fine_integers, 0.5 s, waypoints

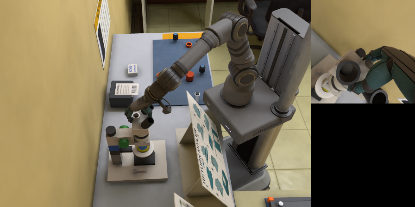R 549 39 307, 0 0 -100, 90 -43 0, 53, tips 13 6 105, 18 71 105, 4 72 106. Base. Camera 792 702 1225, -27 -59 -76, -89 45 -3
54938,3933,30689,-26568,-16703,13,5317,1327,571,10470,1760,7131,10535,378,7165,10554,0,0,0

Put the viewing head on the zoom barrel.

54868,3925,30587,-26546,-16678,56,6899,1333,-217,10467,1780,8026,10531,378,8036,10555,0,-11,-5
